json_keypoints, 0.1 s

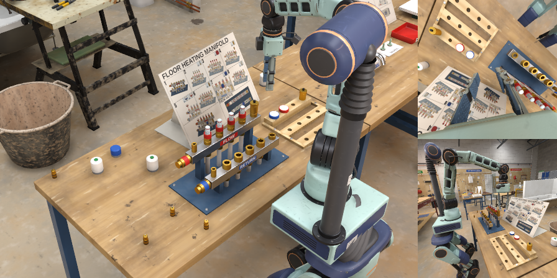R 449 -209 245, 0 1 -100, -79 62 1, 45. Base. Camera -569 1048 1253, 57 -54 -62, -69 -72 0
{"arm": {"points": [449.6, -209.5, 365.4, 475.0, -229.0, 245.2, 423.6, -188.6, 245.5]}, "base": [0.0, 0.0, 0.000]}

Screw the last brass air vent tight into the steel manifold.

{"arm": {"points": [456.6, -267.5, 347.0, 487.4, -276.5, 226.8, 424.7, -257.6, 227.2]}}
